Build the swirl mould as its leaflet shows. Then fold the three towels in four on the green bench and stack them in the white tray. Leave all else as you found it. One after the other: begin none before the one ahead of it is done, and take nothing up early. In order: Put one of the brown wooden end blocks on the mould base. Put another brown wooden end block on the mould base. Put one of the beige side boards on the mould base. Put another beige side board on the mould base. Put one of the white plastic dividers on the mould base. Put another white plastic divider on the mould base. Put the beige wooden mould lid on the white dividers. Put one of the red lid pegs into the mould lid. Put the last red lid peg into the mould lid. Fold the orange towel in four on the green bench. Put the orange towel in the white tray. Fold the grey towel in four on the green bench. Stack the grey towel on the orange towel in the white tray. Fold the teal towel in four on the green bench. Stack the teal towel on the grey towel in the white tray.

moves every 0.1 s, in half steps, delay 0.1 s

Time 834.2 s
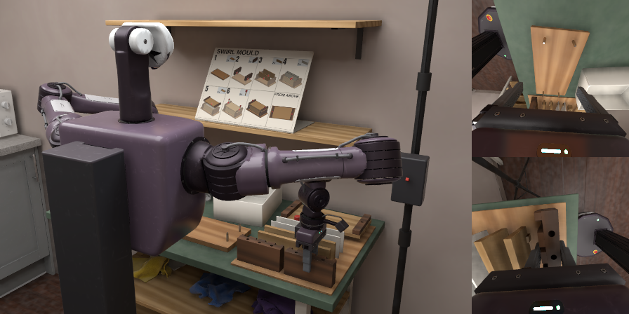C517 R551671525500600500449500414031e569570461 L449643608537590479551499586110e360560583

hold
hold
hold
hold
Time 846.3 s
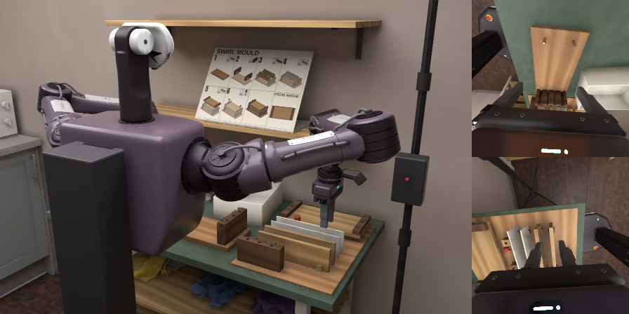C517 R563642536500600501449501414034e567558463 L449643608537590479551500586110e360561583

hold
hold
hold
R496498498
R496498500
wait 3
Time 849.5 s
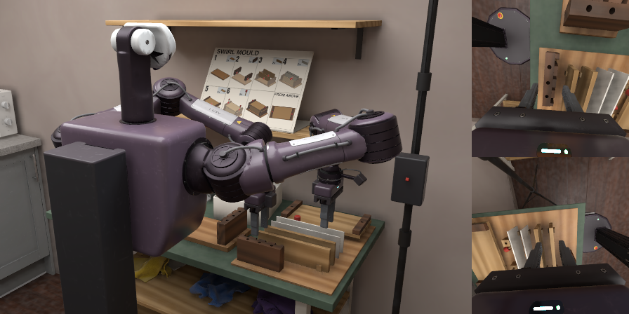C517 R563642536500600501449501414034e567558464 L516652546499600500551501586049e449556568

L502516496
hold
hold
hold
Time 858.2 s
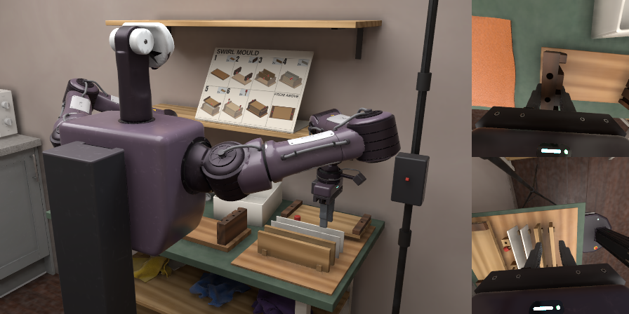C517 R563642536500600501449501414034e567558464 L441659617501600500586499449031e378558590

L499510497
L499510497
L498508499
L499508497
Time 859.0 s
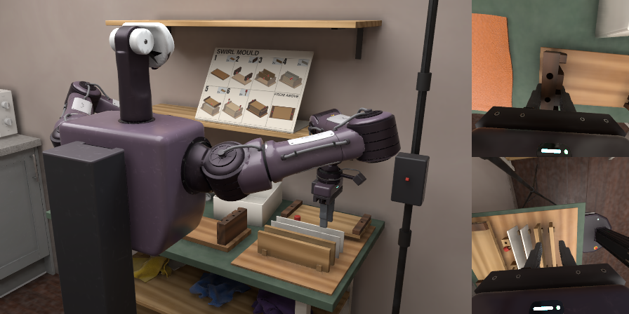C517 R563642536500600501449501414034e567558464 L441664617500600500586500449031e379561591

L499508497
L499510497
L499510497
L499508497
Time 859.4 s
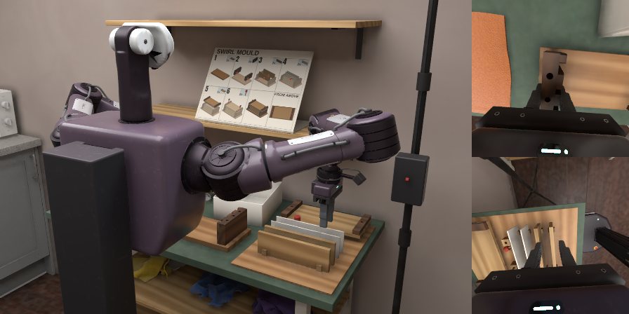C517 R563642536500600501449501414034e567558464 L441666617500600500586500449031e380562591

L499508497
L499506497
L499502497
hold
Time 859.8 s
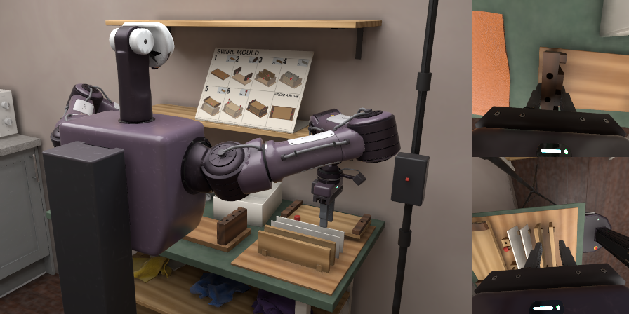C517 R563642536500600501449501414034e567558464 L441668617500600500586500449031e380563591

hold
L498498499500500500500
hold
hold
hold
L499500497500500500519
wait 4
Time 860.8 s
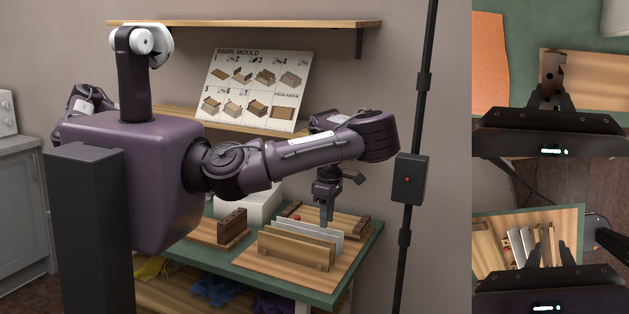C517 R563642536500600501449501414034e567558464 L442668617500600500586500449033e380563592

L498498499
hold
hold
R496500498 L496496498
R490502502 L496488498
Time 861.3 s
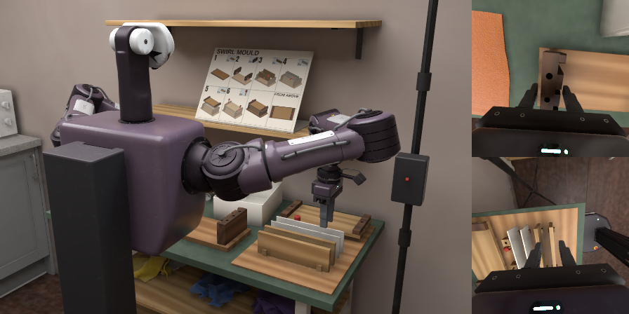C517 R563642536500600501449501414034e567558464 L442668617500600500586500449050e380563592

R482506505 L499478497
R476510509 L499462497
R473514512500502500497 L496452498
R470516513500500500500 L496446498498500499500
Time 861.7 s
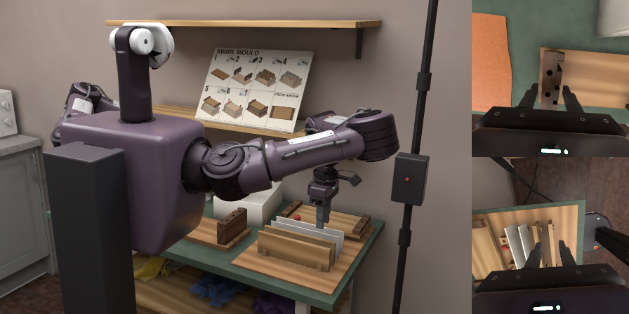C517 R560644538500600500449500414034e567558466 L442663617500600500586500449050e379561591

R471520511 L494448499
R475524513500500500496 L483454504497500497500
R478526510500500500497 L471462507496500494500
R479528508 L461472509496500494500
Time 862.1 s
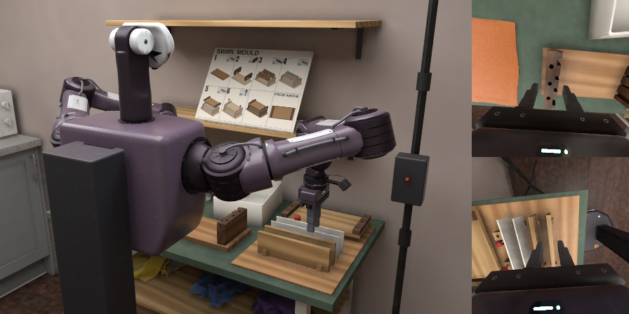C517 R554648541500600500449500414029e567558471 L440652617502600499586498449050e375557589

R482530505 L453480512498500495500
R488532503 L453488512496500494500e467498486
R490532502 L453494512495500491500
R495534502e497504523 L451496511493500490500
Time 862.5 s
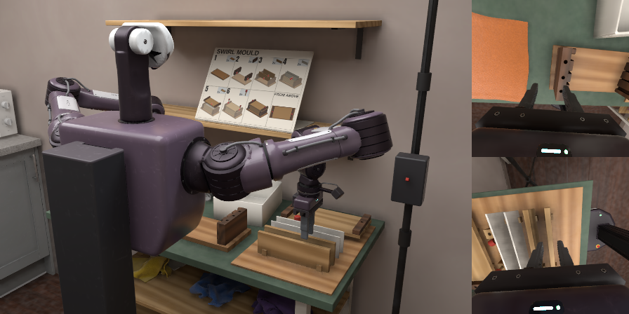C517 R550655543500600500449500414028e567560475 L432647620506600497586493449050e365557585

R498536499e497506521 L449500511491500490500
R498534499 L451502511494500489500
R499534497 L455504509494500489500
R500532496 L458506506494500489500
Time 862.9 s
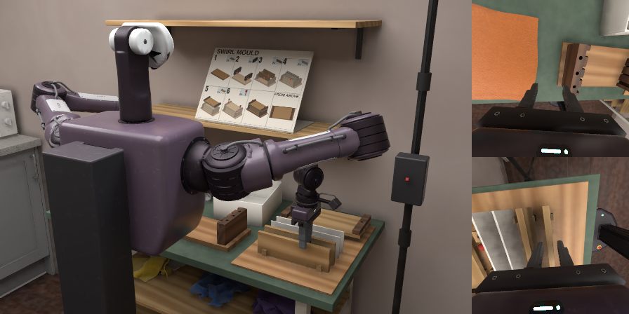C517 R549664543500600500449500414028e567562479 L420647623515598491585482450050e355560580

R499528497e501522512 L463506505495500491500
R501520498e501520507 L472506503496500494500
R501512498e501520507 L482504501497500497500
R501506498
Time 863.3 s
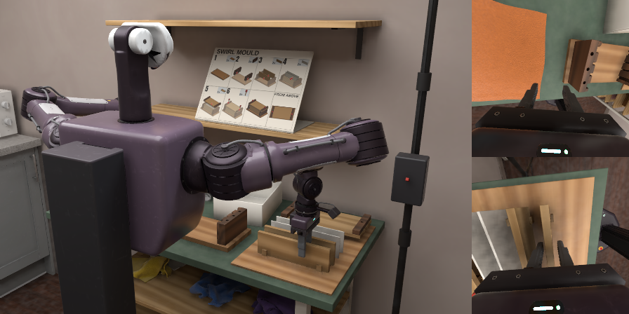C517 R549670543500600500449500414028e568566480 L412649625522597487583474451050e350563577

L498500499
L499500497500500500500
hold
hold
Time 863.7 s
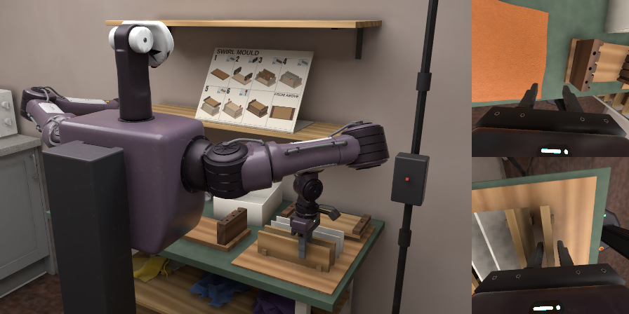C517 R549671543500600500449500414028e568568480 L411649625523596486583473451050e350563577

hold
L502498496
hold
hold
hold
R499498497500500500472
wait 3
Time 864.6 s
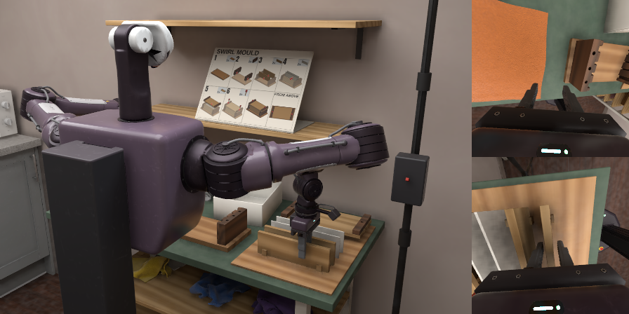C517 R549671543500600500449500414028e568568480 L411649625523596486583473451050e350563577

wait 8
R502500496
hold
hold
hold
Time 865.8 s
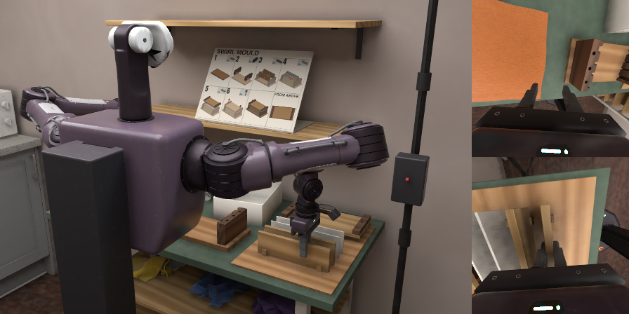C517 R549671543500600500449500414012e568568480 L411649625523596486583473451050e350563577

R502480496
R502456496
R498432499
R496418500
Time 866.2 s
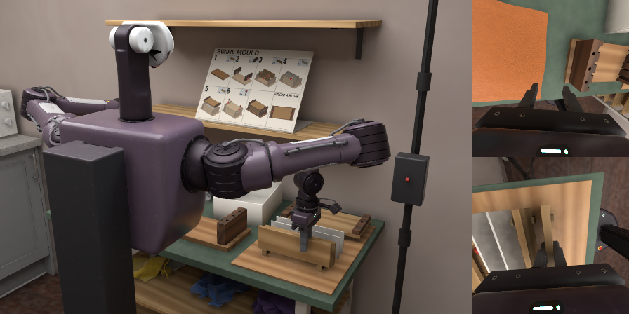C517 R550664543500600500449500414012e568566478 L411649625523596486583473451050e350563577

R484416506e492466503
R470422513e486454518
R455438522e480452535
R441458531e478462549
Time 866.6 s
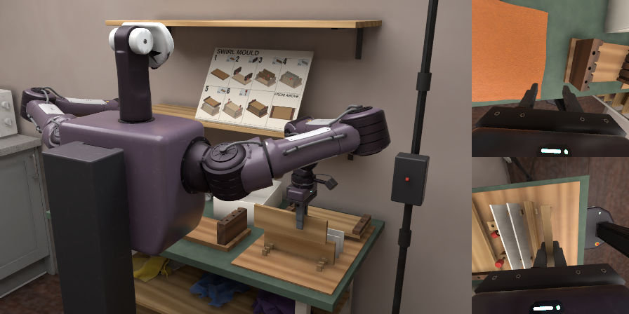C517 R545647546500600500449501414012e567558477 L411649625523596486583473451050e350563577

R432478536
R427490538e471474566
R425496537e465474570
R423496536e464482567 L500498496
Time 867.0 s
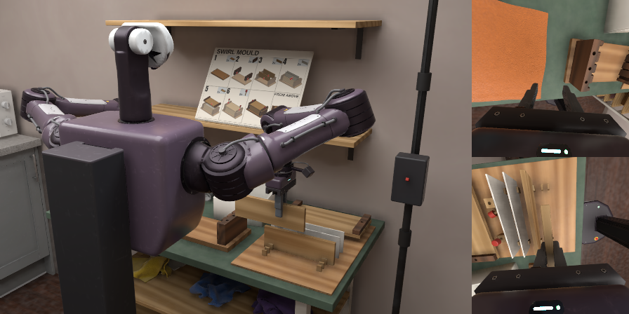C517 R530643554501600500449500414012e561551489 L411649625523596486583473451050e350563577

R423496536e462490566
R425496537
R425496537
R425498537
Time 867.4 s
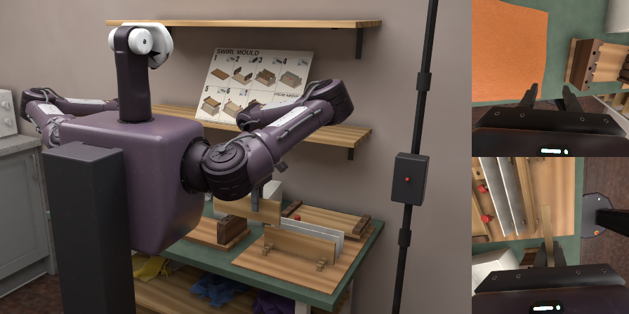C517 R512642563500600500449500414012e553548503 L411649625523596486583473451050e350563577

R425498537
R425498537
R425498537e441500555
R425498537
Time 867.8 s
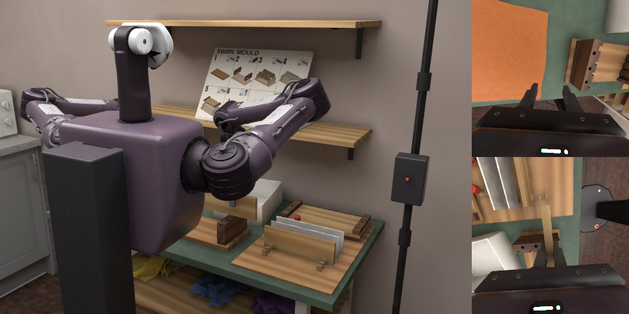C517 R497642571500600500448500414012e542549517 L411649625523596486583473451050e350563577

R425498537
R427502536
R438512532
R448520525
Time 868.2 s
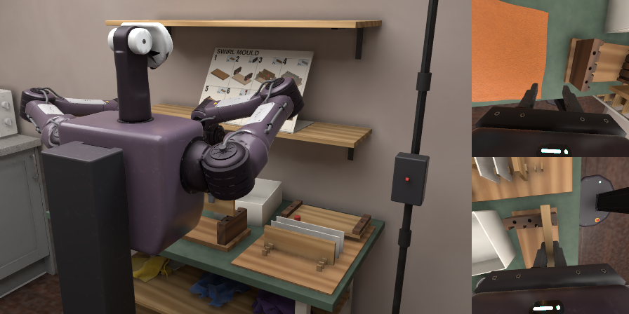C517 R478643581500600500449500414012e528550527 L411649625523596486583473451050e350563577

R462518518
R475512511
R488506503
hold
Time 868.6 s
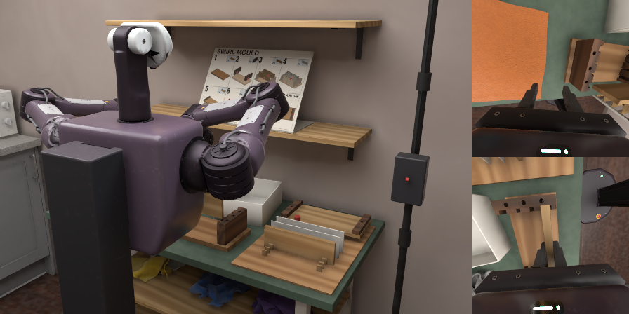C517 R470647585500600500449500414012e520554533 L411649625523596486583473451050e350563577

hold
hold
hold
R502496496
hold
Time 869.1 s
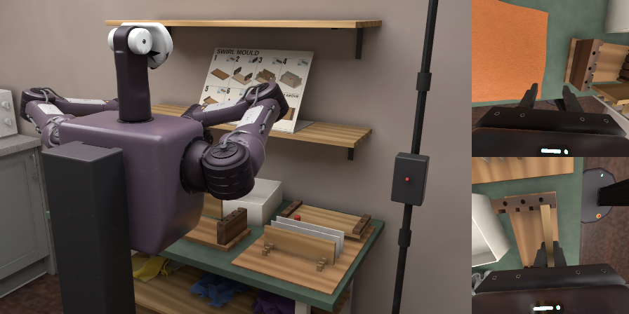C517 R470647585500600500449500414012e519554533 L411649625523596486583473451050e350563577

hold
R502498496
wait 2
R501500498
R501504498
R499508497
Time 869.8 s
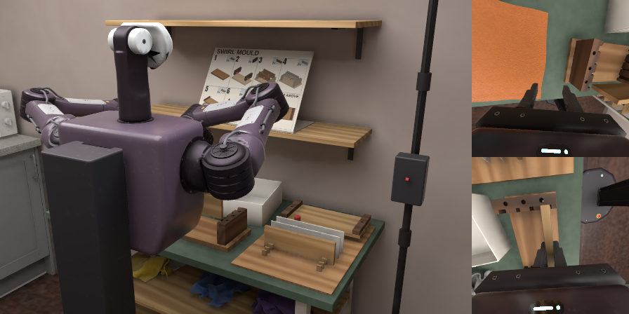C517 R471647585500600500449500414012e519554533 L411649625523596486583473451050e350563577

R499510497
R502510496
R502510496e492502503
R502510496
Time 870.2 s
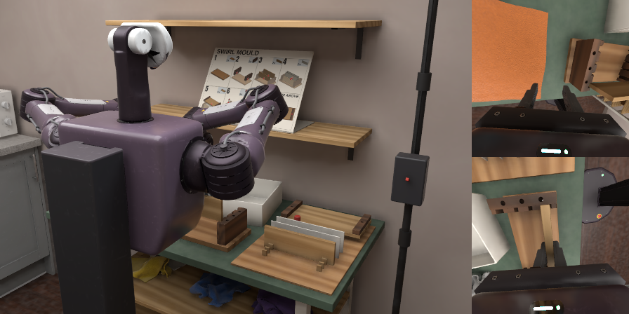C517 R470650585500600500449500414012e519555534 L411649625523596486583473451050e350563577

R502508496500500500500
R501508498
R501510498
R501510498
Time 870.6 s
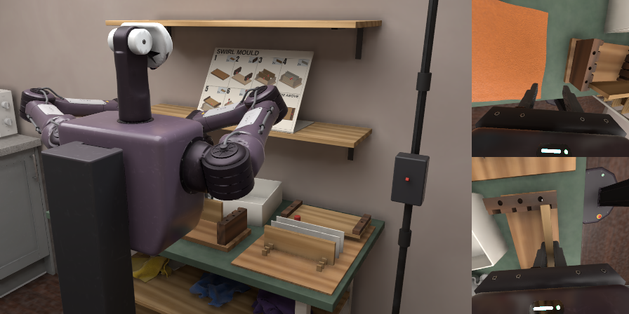C517 R470652585500600499449499414012e519556534 L411649625523596486583473451050e350563577

R502508496
R502508496
R502510496
R501510498
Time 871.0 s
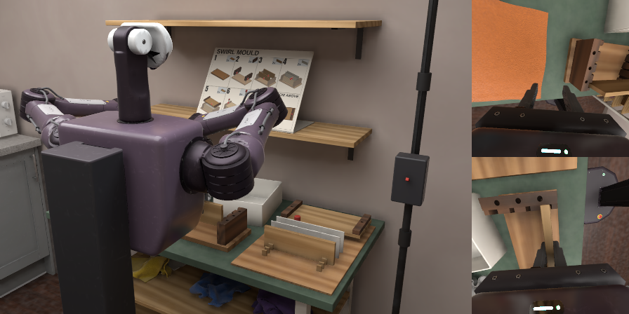C517 R470654585500600500449500414012e519557534 L411649625523596486583473451050e350563577

R501508498
R501508498
R502510496
R502510496
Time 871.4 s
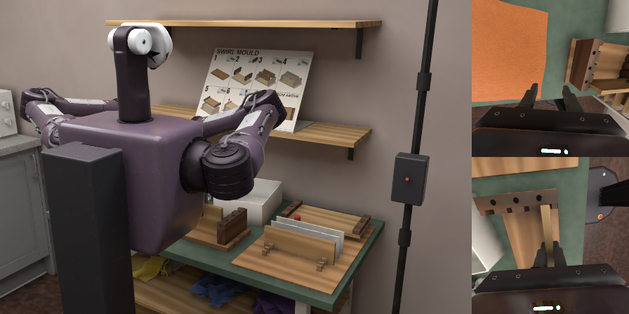C517 R470657585500600499449499414012e518559535 L411649625523596486583473451050e350563577

R501508498
R501508498
R502510496
R502510496
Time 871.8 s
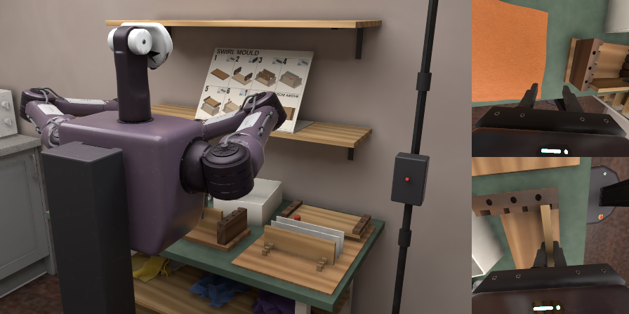C517 R470660585500600500449500414012e518560535 L411649625523596486583473451050e350563577

R501508498
R501508498
R501508498
R502510496
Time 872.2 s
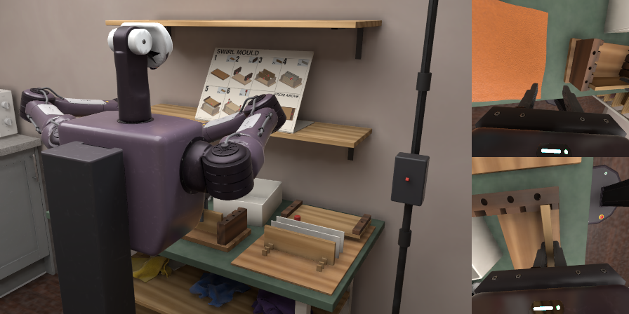C517 R470662585500600500449499414012e518562536 L411649625523596486583473451050e350563577

R502510496
R502510496
R501508498
R501508498
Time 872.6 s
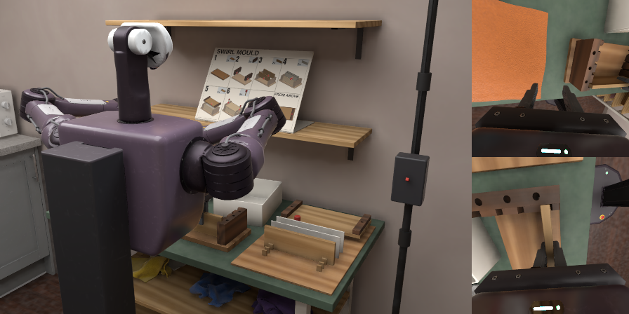C517 R470665585500600500449500414012e518564536 L411649625523596486583473451050e350563577

R501510498
R501510498
R502508496
R502508496
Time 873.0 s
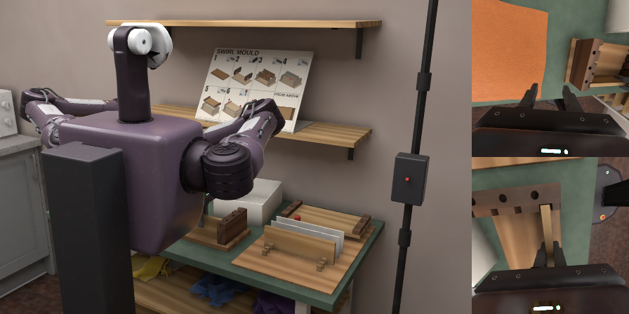C517 R470667585500600500449500414012e517565536 L411649625523596486583473451050e350563577

R501508498
R502498496
R501498498
hold
